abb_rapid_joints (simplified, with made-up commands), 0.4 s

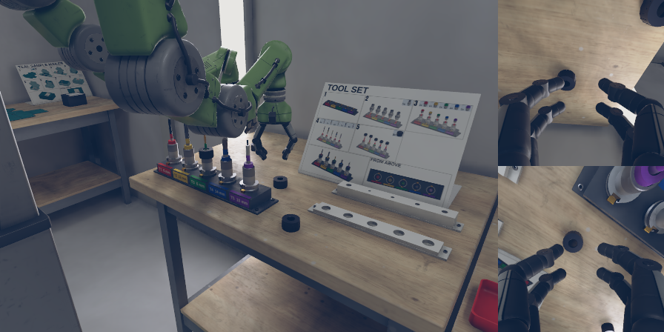R joints -17 6 45 58 126 140 18, 532 -59 104, 0 0 -100, -58 81 0, 42, tips 18 -29 146, 18 29 147, -18 29 147, -18 -29 146. L joints 1 37 3 65 145 106 62, 698 220 99, 30 4 -95, -12 99 0, 42, tips 18 29 146, 18 -29 146, -18 -29 147, -18 29 147. Torso joints 752. Base. Camera -162 -595 425, 68 63 -38, 66 -75 -4
T_ROB_R: MoveAbsJ [-17.1,5.6,45.4,57.8,126.4,139.7,17.9], v10, fine, tool0;
T_ROB_R: g_MoveTo 42.1;
T_ROB_R: Set_thumb [18.2,-29.1,146.4];
T_ROB_R: Set_index [18.4,29.0,146.6];
T_ROB_R: Set_middle [-18.4,29.0,146.6];
T_ROB_R: Set_ring [-18.4,-28.9,146.3];
T_ROB_L: MoveAbsJ [1.3,36.8,2.9,65.3,144.7,105.9,61.7], v10, fine, tool0;
T_ROB_L: g_MoveTo 42.2;
T_ROB_L: Set_thumb [18.3,29.1,146.3];
T_ROB_L: Set_index [18.4,-29.1,146.1];
T_ROB_L: Set_middle [-18.4,-28.8,146.6];
T_ROB_L: Set_ring [-18.4,28.9,146.6];
Set_torso [751.7];
Set_base [0.0,0.0,0.0];

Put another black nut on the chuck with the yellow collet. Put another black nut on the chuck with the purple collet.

T_ROB_R: MoveAbsJ [-15.0,1.4,58.6,39.6,137.1,123.7,24.7], v200, fine, tool0;
T_ROB_R: Set_thumb [18.3,-29.1,146.3];
T_ROB_R: Set_index [18.4,29.1,146.5];
T_ROB_R: Set_middle [-18.4,29.1,146.5];
T_ROB_R: Set_ring [-18.4,-29.0,146.2];
T_ROB_L: MoveAbsJ [-2.0,48.8,-7.5,53.9,150.1,89.6,73.6], v200, fine, tool0;
T_ROB_L: g_MoveTo 42.4;
T_ROB_L: Set_thumb [18.3,29.2,146.3];
T_ROB_L: Set_index [18.4,-29.3,146.1];
T_ROB_L: Set_middle [-18.4,-29.1,146.6];
T_ROB_L: Set_ring [-18.4,29.2,146.6];
Set_torso [744.4];
